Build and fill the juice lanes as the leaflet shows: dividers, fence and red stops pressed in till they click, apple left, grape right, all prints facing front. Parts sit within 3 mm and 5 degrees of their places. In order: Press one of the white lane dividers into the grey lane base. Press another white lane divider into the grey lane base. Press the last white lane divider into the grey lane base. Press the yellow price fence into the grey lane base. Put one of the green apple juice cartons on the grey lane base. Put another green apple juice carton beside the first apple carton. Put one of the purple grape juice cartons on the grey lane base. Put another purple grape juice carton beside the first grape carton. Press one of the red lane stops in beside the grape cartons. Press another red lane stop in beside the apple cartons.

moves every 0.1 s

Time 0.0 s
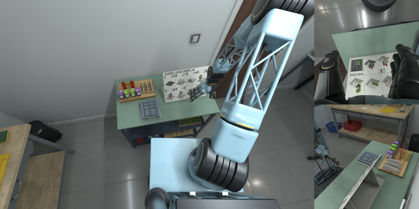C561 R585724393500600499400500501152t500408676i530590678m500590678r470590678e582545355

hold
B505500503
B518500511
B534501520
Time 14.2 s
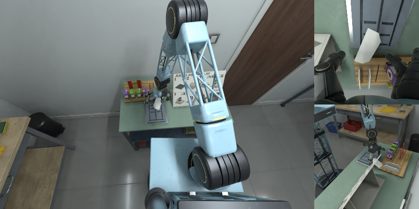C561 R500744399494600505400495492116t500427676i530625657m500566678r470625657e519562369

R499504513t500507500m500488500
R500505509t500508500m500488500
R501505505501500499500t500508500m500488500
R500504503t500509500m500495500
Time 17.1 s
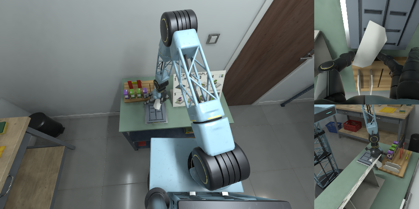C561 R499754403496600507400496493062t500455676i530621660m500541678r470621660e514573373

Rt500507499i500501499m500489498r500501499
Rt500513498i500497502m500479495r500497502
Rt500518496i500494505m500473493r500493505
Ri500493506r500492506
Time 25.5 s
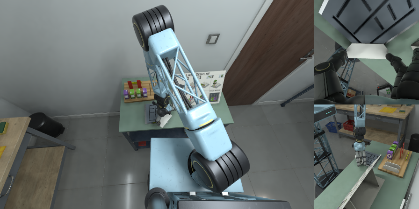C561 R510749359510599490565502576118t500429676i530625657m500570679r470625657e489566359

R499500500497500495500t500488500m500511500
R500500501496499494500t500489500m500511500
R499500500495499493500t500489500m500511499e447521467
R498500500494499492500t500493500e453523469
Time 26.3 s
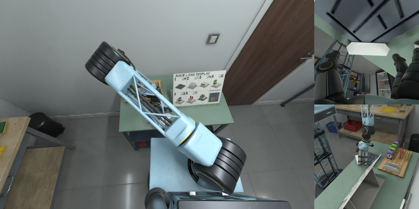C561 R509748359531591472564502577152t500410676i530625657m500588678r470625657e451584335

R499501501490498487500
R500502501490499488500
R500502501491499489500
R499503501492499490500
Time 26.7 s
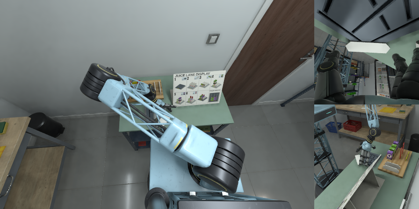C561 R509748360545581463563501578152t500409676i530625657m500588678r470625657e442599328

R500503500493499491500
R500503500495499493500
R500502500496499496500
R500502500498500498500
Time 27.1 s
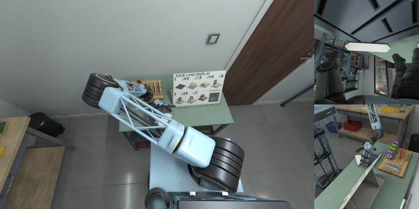C561 R509749359554572457562501578152t500409676i530625657m500588678r470625657e439608326

R500501500499500499500
hold
hold
hold
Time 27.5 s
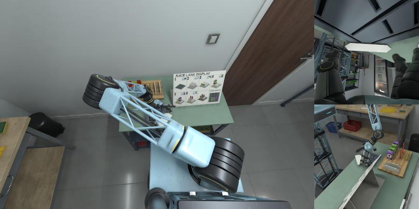C561 R509749360555571456562501578152t500409676i530625657m500588678r470625657e439609326

R501505502500501500500
R502510503
R502512503501501500500
R501511501
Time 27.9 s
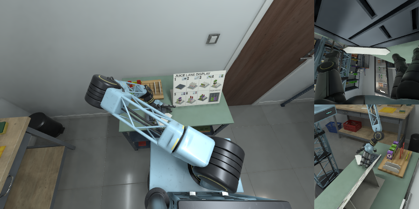C561 R509752360555571455563501578152t500409676i530625657m500588678r470625657e440611328

R500510500
R500509500500500500500
R500506500
hold
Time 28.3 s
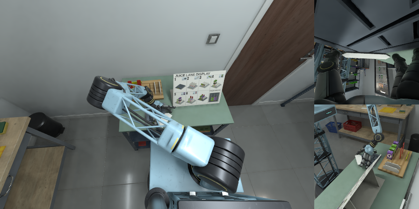C561 R509756360555571455563500578152t500409676i530625657m500588678r470625657e440614328

hold
Rt500501500m500499500
Rt500505500m500495500
Rt500508500m500492500
Rt500510500m500490500
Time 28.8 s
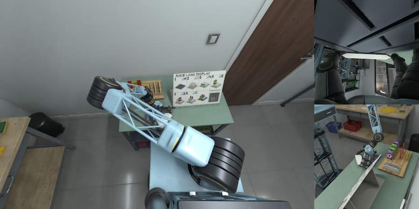C561 R509756360554571456563500578146t500414677i530625657m500583679r470625657e440614328

R500500500t500510499m500490499
Rt500508499m500496499
Rt500498500i500499501m500497501r500499501
Rt500502503i500496504m500486504r500495504
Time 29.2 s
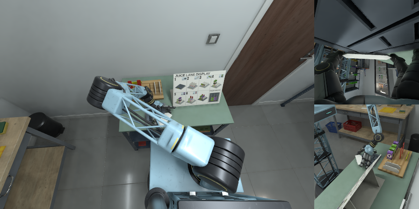C561 R509756360554571456563500578136t500420675i530625657m500579677r470625657e440614328

Rt500508504i500493506m500476505r500493506
Rt500513504i500493506r500493506
Rt500518503i500492506m500479502r500492506
Ri500492506r500492506
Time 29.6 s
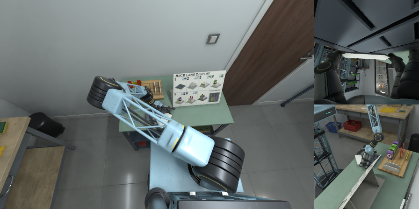C561 R509756360554571456563500578133t500417677i530618662m500574679r470618663e440614328

Ri500492506r500492506
Rt500515502i500492505m500477502r500492505
Ri500492505m500476502r500492505
Ri500492505r500494504
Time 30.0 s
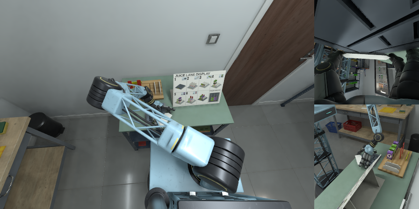C561 R509756361555571456563500578133t500420677i530612667m500576679r470608670e440614328

R500496499i500492505r500493504
R500488499500499501500
R501481499502497505500i500492505r500498501e499473495
R502478499507494511500i500492505r500498501e501454493
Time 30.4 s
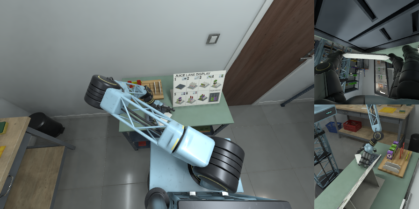C561 R509752360554573458562500579133t500419676i530604672m500575679r470601674e440609327

R501481500510492516500i500492504r500498501
R497487503511491517500
R495492506510491516500
R494496506508492514500i500498501r500498500e522461514
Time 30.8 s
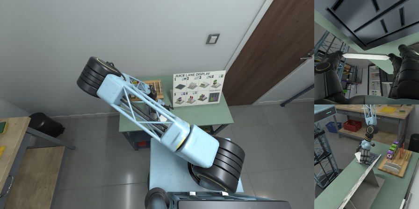C561 R508747362540588475551501586133t500419676i530596676m500575679r470599675e445587329

R495497505507493513500e526465518
R496498505506494513500r500498501e533468525
R496498505506494513500r500497501e545464534
R497499505505494512500
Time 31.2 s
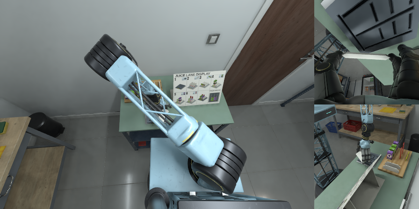C561 R506747364525596486543502590133t500419676i530595676m500575679r470597676e458574338

R497498504504496510500
R498499503503497508500
R498499502503497508500
R498499503503497508500
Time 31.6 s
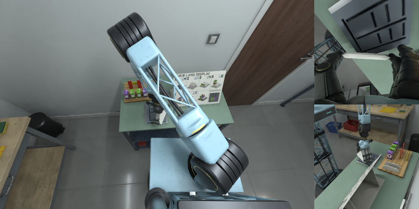C561 R504746365516598492537501593133t500419676i530595676m500575679r470594676e477565351

R499498504502497508500
R499499503502496507500
R498499503502496507500
R498499503502497508500
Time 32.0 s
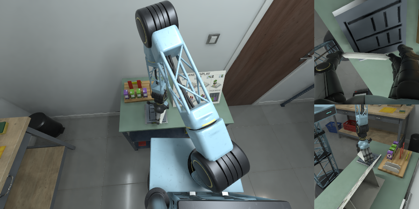C561 R503746367505600497531501595133t500419676i530595677m500575679r470594676e497561361

R499499503502497508500
R499499503502497509500
R498499503502496509500
R498499504502496510500e567508518
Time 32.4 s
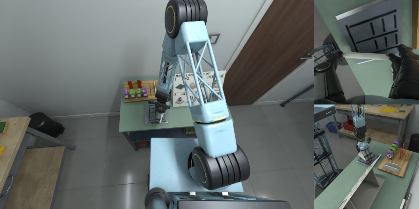C561 R502746368495600500527502596133t500419676i530595676m500575679r470594676e521562370

R498499504502496510500e565511515
R498499504502496510500e564513512
R498500503502496510500e562515510
R498500503502496510500
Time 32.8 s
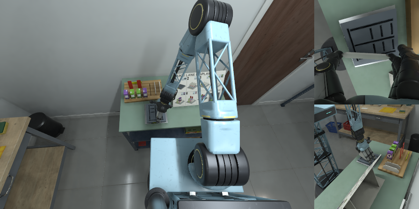C561 R501745369484599502521502598133t500419676i530595676m500575679r470594676e544566374

R498500504502496510500
R498500504501495512500
R497500505501494514500
R497500506501494515500
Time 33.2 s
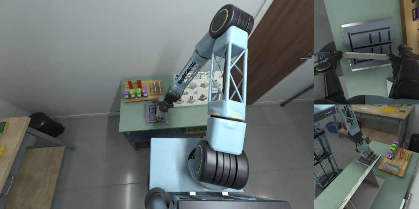C561 R499745371470595503514502599133t500419676i530595677m500575679r470594676e568573376

R497500506501494515500
R496500506501493515500
R495501508500492518500
R493501511500491520500
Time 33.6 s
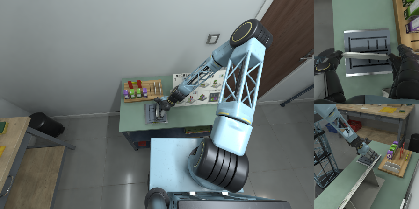C561 R496745375448586499502502600133t500419676i530595677m500575679r470594676e593587373

R494503510500492520500
R495505507499493516500
R497506504499495511500
R498504501
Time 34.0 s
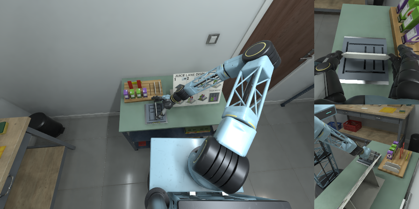C561 R494746378432573493491502600133t500419676i530595677m500575679r470594676e611605367

hold
hold
Rt500516503m500478502
hold
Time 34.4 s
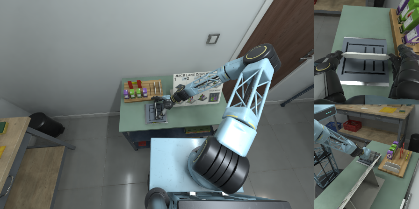C561 R494746378431572493491501600133t500419676i530595677m500575679r470594676e613606366

hold
hold
R499501499
hold
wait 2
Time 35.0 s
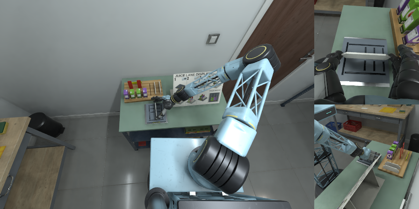C561 R493746378430572493491502600133t500419676i530595677m500575679r470594676e613607366

R499502500
R498504500500500501500
R498504500
R499503501
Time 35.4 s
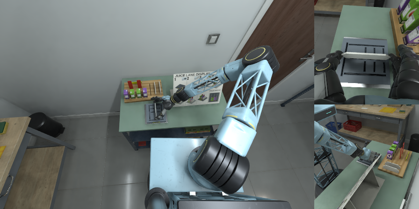C561 R493748378430571493491502600133t500419676i530595677m500575678r470594676e613609366

R500503500
R500505500
R500505500
R500505500
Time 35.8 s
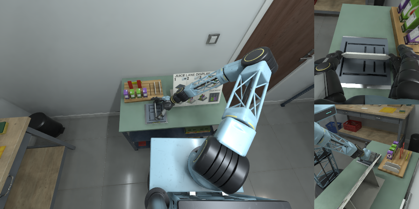C561 R493750378430571493491502600133t500419676i530595677m500575678r470594676e613611366

R500504499
R500503499
R500502500
hold
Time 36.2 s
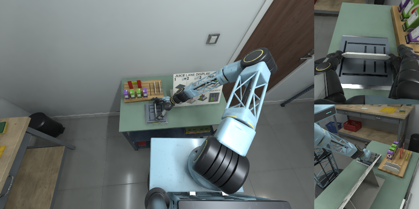C561 R493751378430571493491502600133t500419676i530595677m500575678r470594676e613612366

R500500500
hold
hold
hold
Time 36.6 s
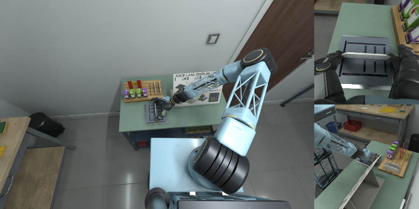C561 R493751378430571493491501600133t500419676i530595677m500575678r470594676e613612367

R500502500
R499505500
R499506500
R499507500
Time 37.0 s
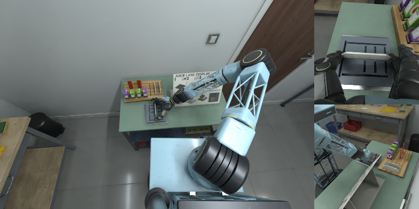C561 R492752378430571493491501600132t500419676i530595677m500575678r470594676e613613367

hold
hold
hold
R500505500t500518504m500474503r500501500
R500506500t500522504m500469502
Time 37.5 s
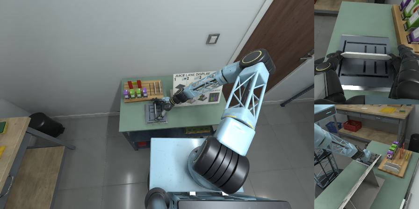C561 R492753378430571492491501600132t500420676i530595677m500575678r470594676e612614367

R500507500m500468502
R500507500
hold
R500506500t500520503m500466502r500499500
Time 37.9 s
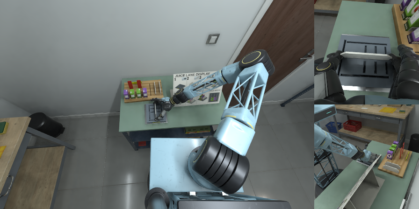C561 R492753378430571492490501600131t500420676i530595677m500575678r470594676e612615367

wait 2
R500505500t500510502m500483502
R501503500t500500501m500500501r500501500
R501502500t500499500m500501500
R501500500
R501499500t500500501m500499500
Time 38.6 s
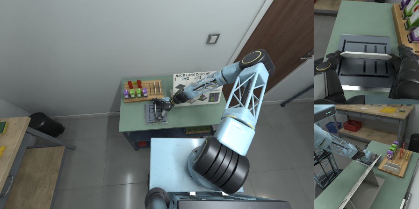C561 R492753378430571492491502600136t500418676i530595677m500577678r470595676e613614367

R501498500t500499500m500500501
Rt500495501i500502499m500504501r500501499
R500499500t500492501i500515491m500512500r500515492
Rt500491500i500519489r500517491
